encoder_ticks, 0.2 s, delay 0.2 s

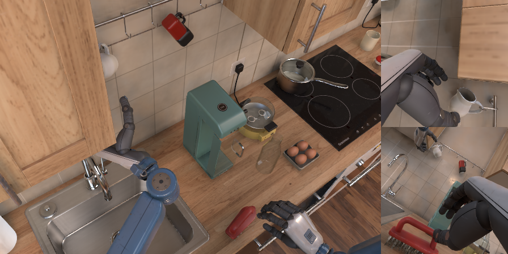R joints 8 66 -82 101 -95 -72 148, 481 -373 129, 81 17 -57, 56 10 82, 39, tips 21 37 177, 30 96 179, 5 97 178, -18 97 173, -39 100 155. L joints 47 13 -63 91 140 70 26, 911 -33 553, 84 -38 39, -53 -70 48, 84, tips 21 -14 177, 30 -119 178, 6 -119 178, -18 -120 172, -40 -123 155. Torso joints 759. Camera 286 196 1330, 46 -39 -80, -59 -81 6
2140,2796,1111,3198,966,1231,3733,39,21,37,177,30,96,179,5,97,178,-18,97,173,-39,100,155,2580,2201,1330,3087,3645,2845,2348,84,21,-14,177,30,-119,178,6,-119,178,-18,-120,172,-40,-123,155,759

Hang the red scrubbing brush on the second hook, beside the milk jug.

2143,2792,1112,3193,971,1239,3730,39,22,37,177,30,96,178,5,96,178,-18,98,173,-39,100,155,2580,2201,1330,3087,3645,2845,2348,84,22,-13,177,30,-119,178,6,-120,178,-18,-120,172,-39,-123,155,758
